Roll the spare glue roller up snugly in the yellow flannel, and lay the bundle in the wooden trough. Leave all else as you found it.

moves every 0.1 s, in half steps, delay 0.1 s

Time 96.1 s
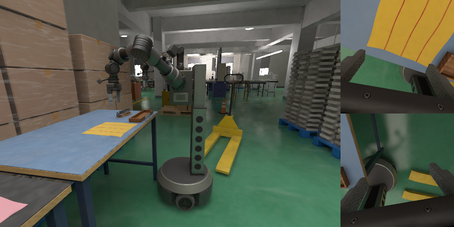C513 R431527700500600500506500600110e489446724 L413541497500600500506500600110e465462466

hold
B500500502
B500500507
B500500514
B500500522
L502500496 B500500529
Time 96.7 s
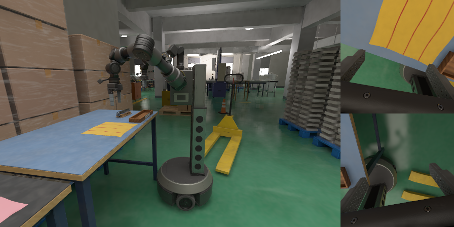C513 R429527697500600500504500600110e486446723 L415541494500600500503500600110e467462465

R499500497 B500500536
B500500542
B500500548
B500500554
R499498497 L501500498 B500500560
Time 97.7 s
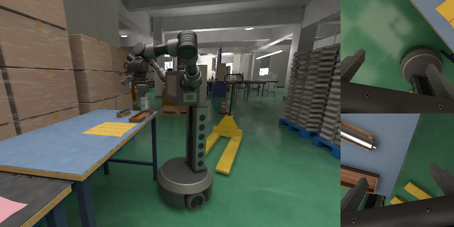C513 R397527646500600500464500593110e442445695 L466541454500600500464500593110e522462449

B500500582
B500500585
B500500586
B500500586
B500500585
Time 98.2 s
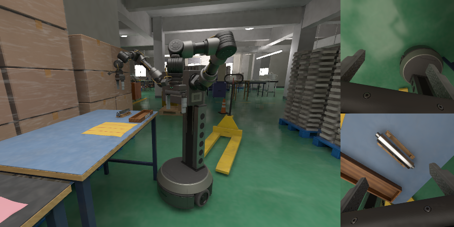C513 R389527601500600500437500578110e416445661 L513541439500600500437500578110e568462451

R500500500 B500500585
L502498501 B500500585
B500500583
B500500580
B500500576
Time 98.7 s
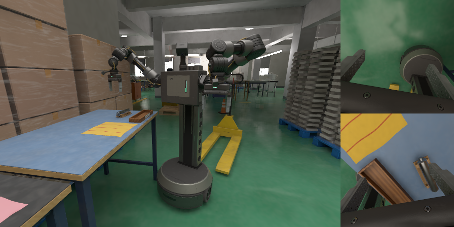C513 R395527555500600500416500554110e402445621 L562541440500600500416500554110e611462468

B500500573
L497500501 B500500569
R499500502 B500500563
B500500558
B500500553
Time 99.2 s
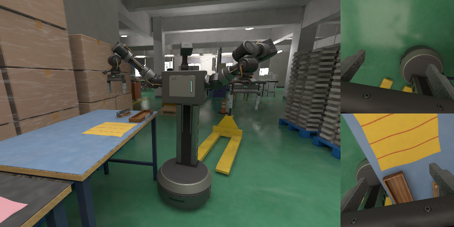C513 R411527518500600500404500529110e401445579 L604541453500600500404500529110e646462497

R499500502 B500500548
B500500542
R499500502 L498500499 B500500534
B500500527
B500500520
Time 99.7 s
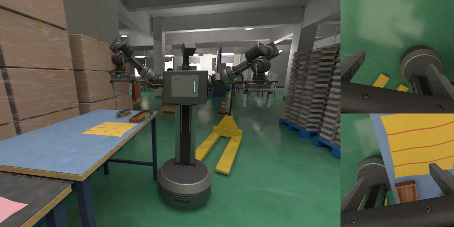C513 R424527500500600500401500515110e405446560 L624541464500600500401500515110e659462513

B500500513
R498500504 L498498499 B500500506
B503500502
B511500500
R499500497 B520500500
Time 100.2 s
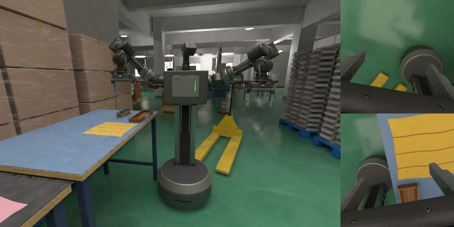C513 R426527497500600500401500513110e405446555 L627541465500600500401500512110e661462515

B530500499
B538500499
B546500500
B552500500
B558500500
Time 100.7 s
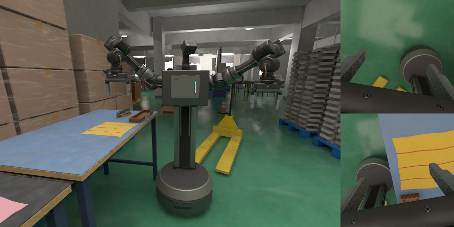C513 R424527478500600500401500513110e403446539 L624541447500600500401500512110e659462499

B563500500
L499502497 B567500500
B569500500
B572500500
B571500500
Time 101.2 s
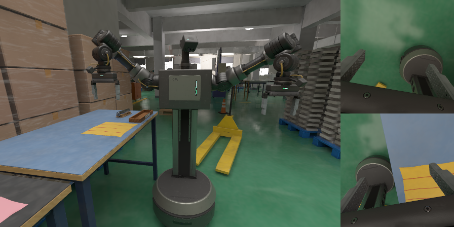C513 R419527443500600500401500513110e399446506 L620541412500600500401500512110e655462465

B570500500
B567500500
B564500500
B560500500
B553500500
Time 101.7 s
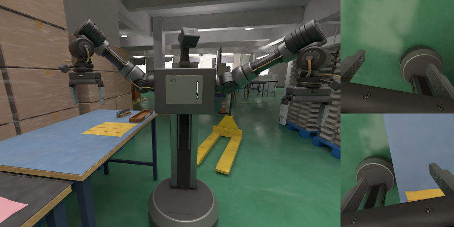C513 R414527404500600500401500513110e394446464 L615541373500600500401500512110e649462423

B546500500
B538500501
B530500501
B521500500
B511500500
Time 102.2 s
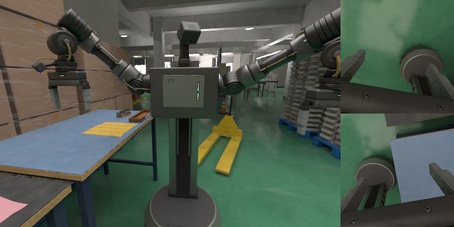C513 R412527385500600500401500512110e391446444 L613541354500600500401500512110e647462404

B504500499
B500500495
B499500488
B499500480
B500500474
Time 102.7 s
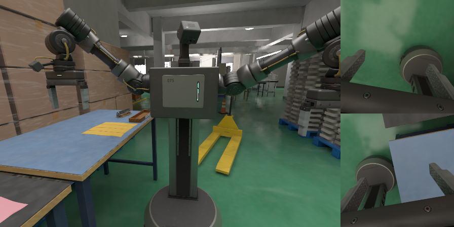C513 R409527389500600500401500516110e390445448 L609541351500600500401500515110e644462400

R497502501 L496500498 B500500468
B500500462
B500500456
R499498502 B500500450
B500500445
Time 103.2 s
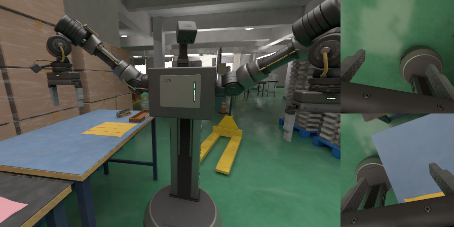C513 R396527406500600500405500530110e386446468 L588541339500600500405500530110e631462383

R499500502 B500500439
L497498501 B500500435
R499500502 B500500431
B500500428
L500500500 B500500423
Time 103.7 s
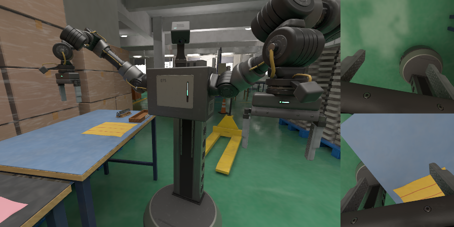C513 R381527439500600500415500552110e387446502 L551541327500600500415500552110e602462359

R499500502 B500500421
B500500417
B500500417
B500500414
B500500413
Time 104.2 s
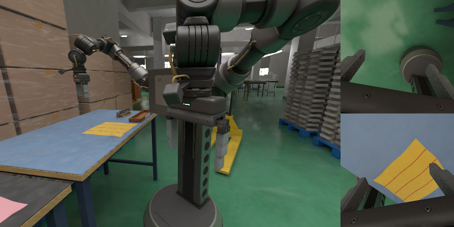C513 R374527479500600500432500573110e395446533 L508541325500600500432500573110e571462343

B500500413
B500500414
B500500413
B500500414
B500500416
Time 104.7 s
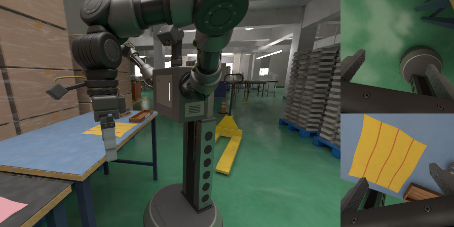C513 R382527531500600500462500592110e423446578 L454541340500600500462500592110e514462335

B500500420
B500500422
B500500425
B500500429
B500500432
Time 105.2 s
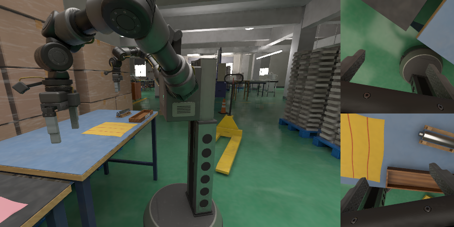C513 R399527565500600500487500599110e448446598 L419541363500600500487500599110e480462341

B500500438
B500500442
L501500498 B500500448
B500500454
R499500497 B500500459
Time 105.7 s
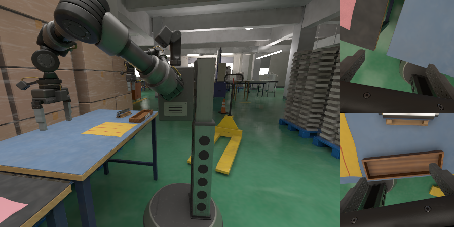C513 R422527591500600500510500599110e480446613 L394541390500600500510500599110e445462357

L501500498 B500500465
B500500471
B500500478
R499498497 L501500498 B500500484
L502500496 B500500491
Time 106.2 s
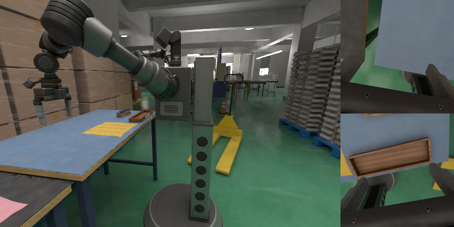C513 R433527601500600500520500598110e493446617 L386541403500600500520500598110e433462365

hold
hold
hold
hold
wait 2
R502498505499500502500
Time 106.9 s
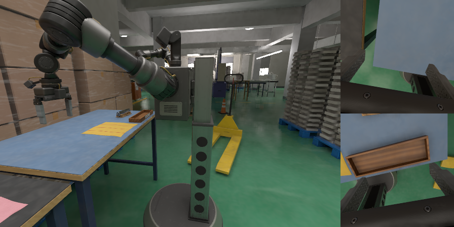C513 R433527601500600500521500598110e494446617 L385541403500600500521500598110e432462365

R502494513500502504500
R507492522500502504500
R510490528501502507500
R511490535500502509500e539502512
R511488542501504512500e549504515
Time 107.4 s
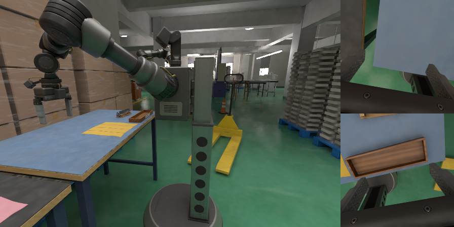C513 R435525605496600500522501598110e500446619 L385541403500600500521500598110e432462365

R516486547500504513500e554508517
R522488552499506515500e562514524
R525490556498504517500e568520525
R525494559498504517500e570528526
R525498559497504519500e570536526
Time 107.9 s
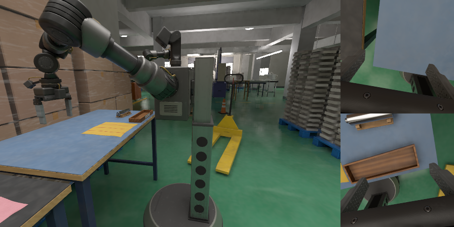C513 R439523618483599498525506597110e515451625 L385541403500600500521500598110e432462365

R524504558499502520500e571542529
R525510556498500521500e571550529
R522516552496500520500e568558529
R519524546495498522500e561568530
R512532541495496522500e554578531
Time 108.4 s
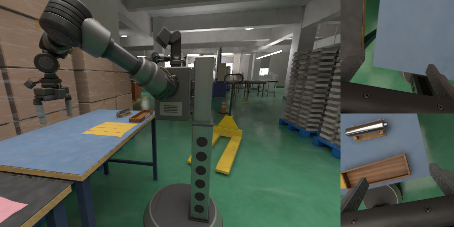C513 R445525632466594495524514596110e532464633 L385541403500600500521500598110e432462365

R504540531495494522500e546584529
R493544521496492520500e532590529
R481546510496488520500
R469548499498484521500
R456548488498480521500e491596525
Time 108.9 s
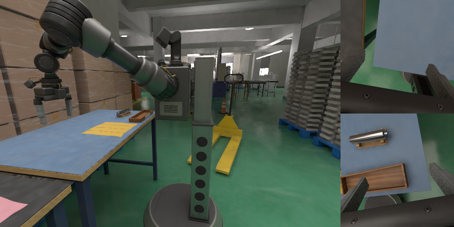C513 R444534638451586488515522596110e539482639 L385541403500600500521500598110e432462365

R445546475499478522500e474598523
R434546463500476521500e456596522
R424546451502472517500
R421548440502468513500e429572514
R422552429502466508500e418560509
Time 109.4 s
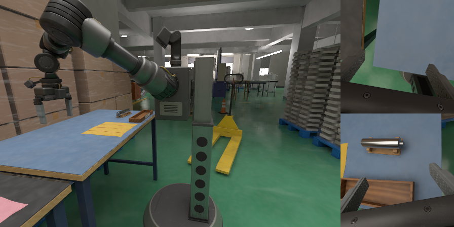C513 R428547629440576474488523597110e527509645 L385541403500600500521500598110e432462365

R424552421504462505500e408546503
R431554416506460501500e403534498
R439552415508458498500e402518493
R446548419514458496500e399502489 L500500500
R453540427516460495500e401488486
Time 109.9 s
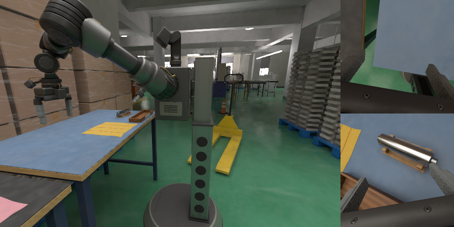C513 R411560609450576459455518588110e503516644 L385541403500600500521500598110e432462365

R458532434521460495500e403474482
R462524444523462494500e406466477 L500500500
R466518457527464496500e414458475 Le501500498
R471512469530466495500e422448472
R475506482530466495500e428446469
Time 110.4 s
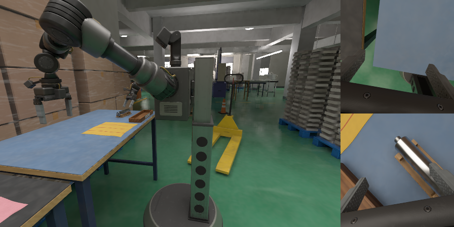C513 R401567595467586461429505570110e481507637 L385541403500600500521500598110e432462365

R479498493531470496500e436440466
R480494503531474496500e445440466
R482488513531476496500e453438466
R484482521531480496500e460438465
R486478526530482498500e468440467
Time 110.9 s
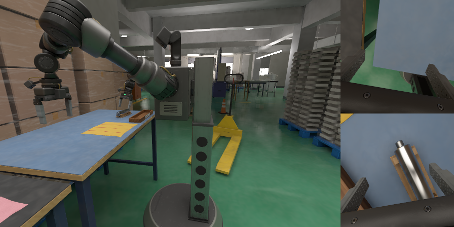C513 R395566595478595479414491550110e467492629 L385541403500600500521500598110e432462365

R487476529529484497500e474442468 L501500498
R489474528526488498500e478444468
R491474529523490499500e485454474
R494474528519492499500e489464478
R496478525517494498500e491466479
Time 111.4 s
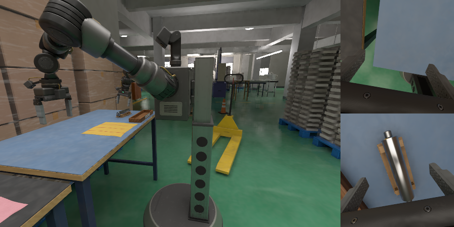C513 R393560602480598498408482536110e463480622 L385541403500600500521500598110e432462365

R497482519514496499500e493472483
R497486514510496498500e495482488
R499490511505498498500e497492494
Re499496497
R500498500502500501500
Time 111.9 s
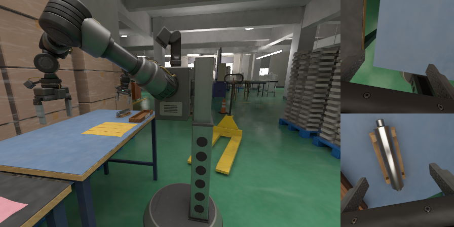C513 R392556606482598506407481532110e462476619 L385541403500600500521500598110e432462365

hold
hold
R500500500
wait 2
R501500503
hold
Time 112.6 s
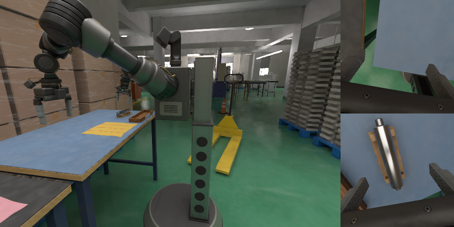C513 R392556606481598507407480532110e462476619 L385541403500600500521500598110e432462365

hold
hold
R500546500500500500460
R498590499500498500460
R497606501500498500460
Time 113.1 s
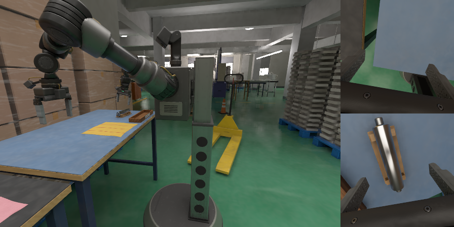C513 R392565606481598507407480531095e460481620 L385541403500600500521500598110e432462365

R496590500500500500471e485544503
R500574500
R503558499
R502536501
R500514500
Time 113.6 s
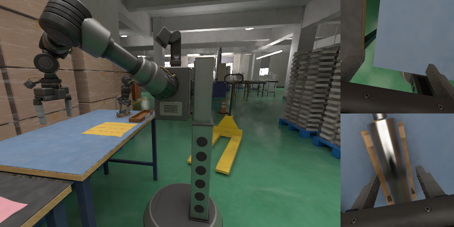C513 R392582606482598507407481531066e457490621 L385541403500600500521500598110e432462365

hold
R501498498499500502460
R501498498499500502460
R500500500500500500460
R500500500500500500460
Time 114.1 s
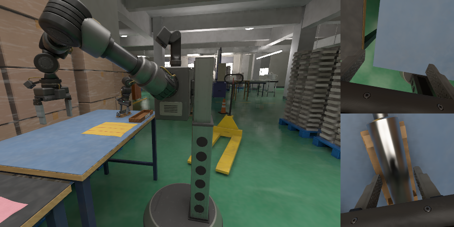C513 R391582606481598506407480531043e458490621 L385541403500600500521500598110e432462365

R500500500500500500460
R500500500500500500490
R500500500500500500490
R500500500500500500490
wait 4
R500464500 L508508520500518500460
R500432496 L516516538500534500460
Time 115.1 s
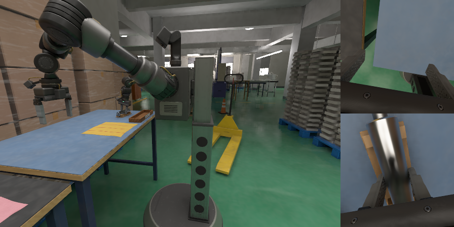C513 R392581606482598506407480531040e458490621 L385542404500600500524500597110e432462365

R502416483500500500500 L521520550500544500460
R509428462499498497500 L524520549500546500460
R510454430498496495500e486464475 L522520548500546500460
R512478405498496495500e473474465 L519522549502546501460
R517496391499496493500e464486461 L520522547501544498460
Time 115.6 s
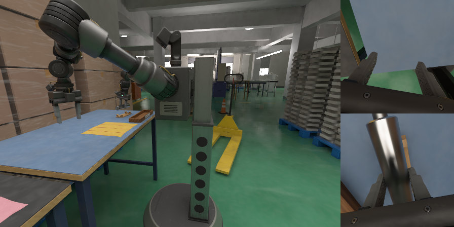C513 R393568594484599505406483530040e456481617 L390547417500600499559501580057e428462370

R519498388498496492500e463490460 L520522547501544498472
R521498389497496494500e459490453 L521520550500546500500
R522498391497496494500e460492452 L521520550502546501500
R521496389497494494500e458494446 L521520550502546501500
R519496388498494492500e457494441 L522522548500544500500
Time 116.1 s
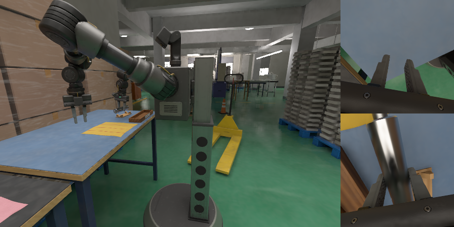C513 R398568569489599504405488527040e449479608 L395552428500600500584500555029e423462376

R519498388498496492500e456494434 L522522548500544500500e473510533
R520498390498496492500e458496430 L522520548501544498500e472518531
R520498390497496494500e461498429 L519520549503544499500
R518498390497494494500e462498423 L519520549502544501500
R518498390497494494500e464502419 L521522550500546500500
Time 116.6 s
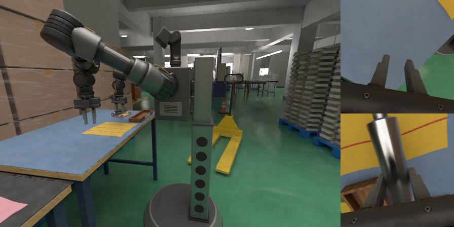C513 R404569539496600501403496523040e436478587 L400558442500600500599500515029e416464387

R519500392498496495500e466504419 L523522551500546500500
R518508398498498495500e470510420 L523522551500544500500
R517516409e473514427 L520518547502540501500
R514524419498498499500e477522433 L514512530502526501500
R513526430e482520440 L505504512500512500500
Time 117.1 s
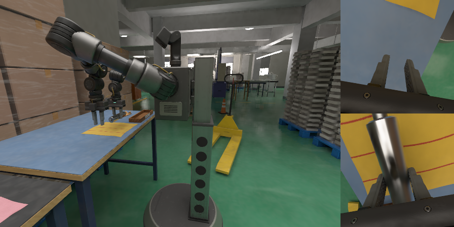C513 R408572515500600500402500521040e429482568 L404563453500600500598500480029e411465399

R508518455 L502500501500502500500
R503504481500500500500
hold
hold
R501496503
